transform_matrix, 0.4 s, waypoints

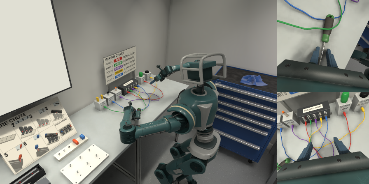R 512 -234 1032, 68 0 -74, 0 -100 0, 70. L 430 145 881, 15 -57 -81, -89 -44 14, 23. Base. Camera -227 991 1774, 51 -69 -52, -80 -60 0
right matrix: 0.736 0.003 0.677 0.512 0.002 -1.000 0.002 -0.234 0.677 0.000 -0.736 1.032; gripper: 0.070
left matrix: 0.434 -0.888 0.153 0.430 -0.693 -0.437 -0.573 0.145 0.575 0.143 -0.805 0.881; gripper: 0.023
base: 0.000 0.000 0.000

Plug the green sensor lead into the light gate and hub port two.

left matrix: 0.434 -0.888 0.153 0.430 -0.693 -0.437 -0.573 0.145 0.576 0.143 -0.805 0.881; gripper: 0.000
